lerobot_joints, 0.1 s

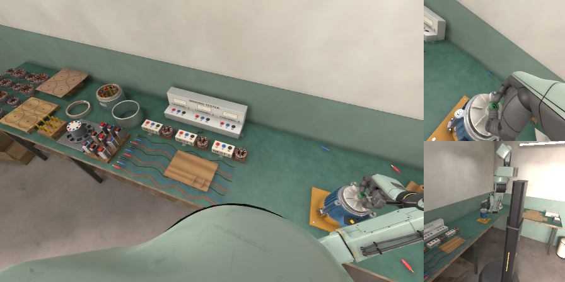R joints 55 30 86 31 -94 -45, 519 -432 220, -1 5 -100, 100 -2 -1, 7, tips 22 37 128, 24 73 131, 8 53 79, -13 50 70. Torso joints 753. Base. Head 19 54. Camera 98 23 923, 55 19 -81, 33 -94 0
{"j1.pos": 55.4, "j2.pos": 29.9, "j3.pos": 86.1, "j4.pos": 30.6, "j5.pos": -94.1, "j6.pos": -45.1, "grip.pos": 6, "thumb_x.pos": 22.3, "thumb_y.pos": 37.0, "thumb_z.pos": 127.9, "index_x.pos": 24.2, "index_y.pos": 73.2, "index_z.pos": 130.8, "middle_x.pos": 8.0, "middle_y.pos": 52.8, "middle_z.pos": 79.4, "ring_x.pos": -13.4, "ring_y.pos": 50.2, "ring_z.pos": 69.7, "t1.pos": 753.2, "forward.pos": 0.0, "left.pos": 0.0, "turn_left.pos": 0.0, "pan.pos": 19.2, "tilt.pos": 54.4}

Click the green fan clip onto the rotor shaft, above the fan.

{"j1.pos": 55.4, "j2.pos": 30.0, "j3.pos": 85.6, "j4.pos": 30.6, "j5.pos": -93.7, "j6.pos": -45.3, "grip.pos": 0, "thumb_x.pos": 22.3, "thumb_y.pos": 39.5, "thumb_z.pos": 126.5, "index_x.pos": 24.8, "index_y.pos": 69.4, "index_z.pos": 129.3, "middle_x.pos": 8.0, "middle_y.pos": 52.8, "middle_z.pos": 79.4, "ring_x.pos": -13.4, "ring_y.pos": 50.2, "ring_z.pos": 69.6, "t1.pos": 753.2, "forward.pos": 0.0, "left.pos": 0.0, "turn_left.pos": 0.0, "pan.pos": 19.1, "tilt.pos": 54.4}
